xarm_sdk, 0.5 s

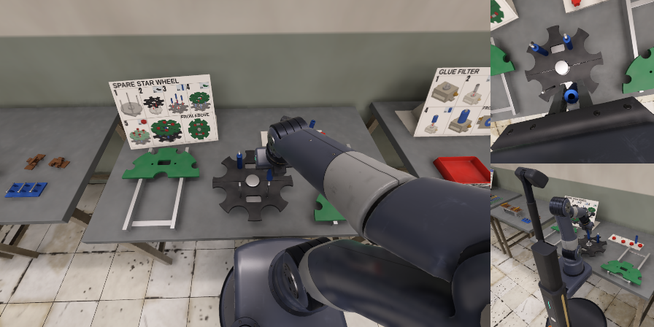R 345 54 242, 34 1 -94, 3 -100 0, 21. Base. Head -3 54. Camera 12 150 734, 58 -3 -81, -5 -100 0
arm.set_servo_cartesian([344.7, 53.7, 242.5, -179.9, -19.6, 1.8])
arm.set_gripper_position(165)
base.move(0.0, 0.0, 0.0)
head.move(-3.0, 54.5)

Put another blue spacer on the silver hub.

arm.set_servo_cartesian([343.0, 53.0, 224.9, -179.9, -19.7, 1.8])
arm.set_gripper_position(0)
